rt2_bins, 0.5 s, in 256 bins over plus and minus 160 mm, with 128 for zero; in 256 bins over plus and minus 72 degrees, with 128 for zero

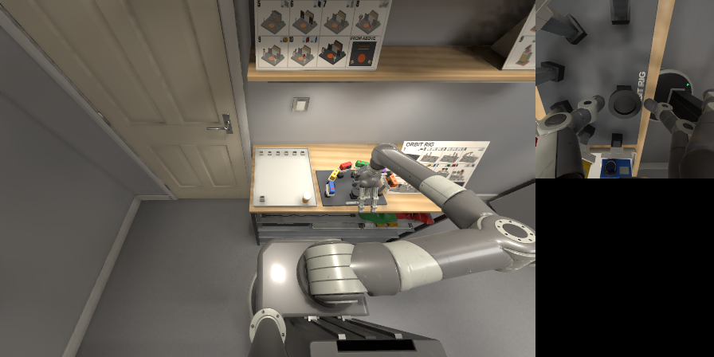R 467 -322 77, -5 0 -100, -100 -1 5, 67, tips 0 -46 176, 30 123 158, 0 44 178, -30 124 158. Base. Camera 10 156 901, 55 -1 -84, -1 -100 0

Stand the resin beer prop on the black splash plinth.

0 125 169 176 128 128 126 156 128 132 128 128 129 127 128 123 128 128 128 128 128 128 128
